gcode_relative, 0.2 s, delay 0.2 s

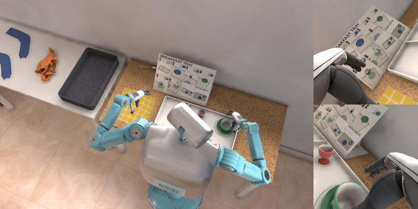R 427 -220 116, -3 31 -95, 90 43 11, 96, tips 15 -9 124, 21 102 125, 4 103 125. L 349 371 192, 23 -11 -97, -88 40 -26, 96, tips 15 12 123, 21 -106 124, 4 -106 125. Base. Camera -419 -98 1847, 41 20 -89, 36 -93 -4

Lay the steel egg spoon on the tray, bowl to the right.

T1 G91 G1 X0.1 Y-13.7 Z8.3 A-0.4 B-3.0 C-7.2 S96.0
